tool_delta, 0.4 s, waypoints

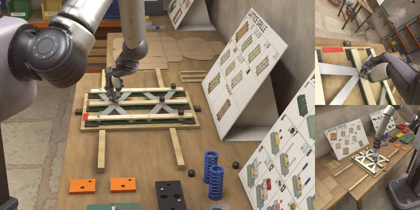R -121 580 1382, 0 100 -1, -57 1 82, 9, tips 13 29 105, 20 50 105, 5 51 106, -8 35 49. Base. Camera 628, 0 40 92, 100 -1 0

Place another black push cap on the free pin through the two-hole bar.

R500500501500500500498t500500500r500500500 B500500500
